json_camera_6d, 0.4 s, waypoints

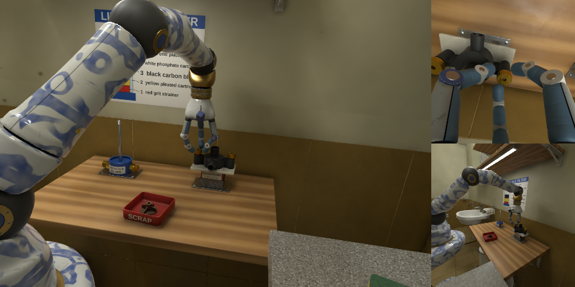R -50 11 869, -6 95 32, -89 -20 42, 28, tips 0 -21 146, 18 11 147, -23 4 143. Base. Camera 414, 7 -95 -32
{"arm": {"position": [-0.050, 0.011, 0.869], "rotation": [-0.460, 0.253, -0.851, -0.886, -0.198, 0.419], "gripper": 0.028, "thumb": [0.000, -0.021, 0.146], "index": [0.018, 0.011, 0.147], "middle": [-0.023, 0.004, 0.143]}, "base": [0.000, 0.000, 0.000]}

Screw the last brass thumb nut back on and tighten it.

{"arm": {"position": [-0.050, 0.021, 0.876], "rotation": [-0.468, 0.230, -0.853, -0.881, -0.196, 0.431], "gripper": 0.015, "thumb": [0.000, -0.015, 0.146], "index": [0.012, 0.007, 0.146], "middle": [-0.016, 0.009, 0.146]}, "base": [0.000, 0.000, 0.000]}
